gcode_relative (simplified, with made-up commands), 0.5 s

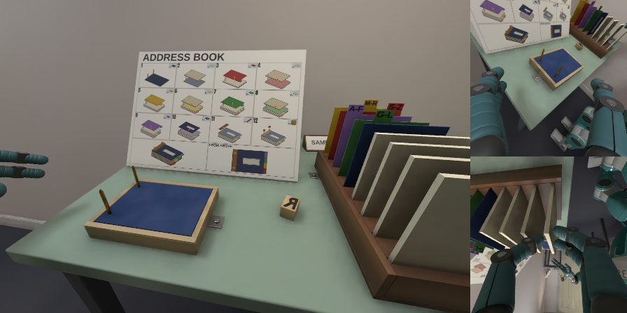R 331 -230 157, 19 57 -80, -98 15 -13, 13, tips 0 -16 145, 12 15 146, -12 15 146. L 362 315 106, 52 -73 -43, -71 -66 26, 126, tips 0 75 145, 12 -74 147, -12 -74 147. Base. Head 6 27. Camera 197 10 232, 89 10 -45, 11 -99 0

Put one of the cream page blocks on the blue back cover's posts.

T1 G91 G1 X-0.2 Y8.3 Z-14.0 A0.0 B0.3 C-0.5 S13.6
